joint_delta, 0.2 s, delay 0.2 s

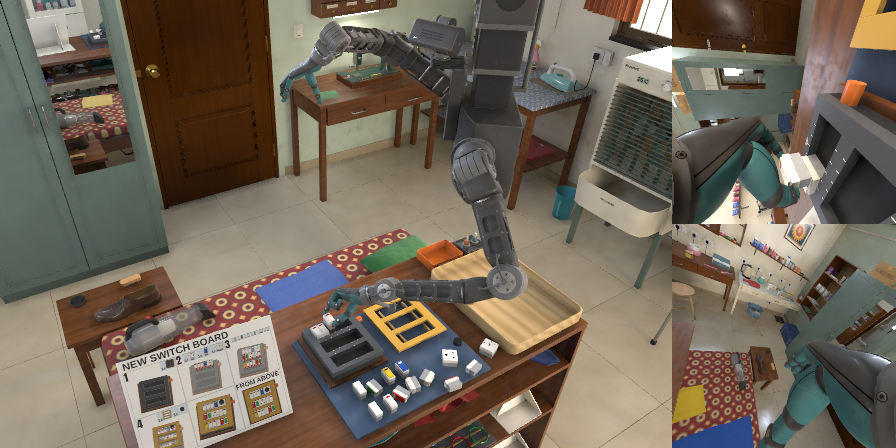R joints 123 8 -90 68 -93 88 -120, 586 39 688, 0 0 -100, 100 0 0, 96, tips 15 -12 123, 21 106 124, 4 106 125, -13 107 122. L joints -34 41 2 111 3 -15 -29, 432 424 118, 60 52 -61, -65 76 1, 26, tips 15 -18 124, 15 -73 125, 7 -45 63, -10 -43 56. Torso joints 540. Base. Camera 225 1666 1380, 12 -81 -58, -99 -15 0

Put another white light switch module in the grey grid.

R500500500501500500500500 L519533468503513459496484t500490498i501510498m500500500r500500500 B500500500
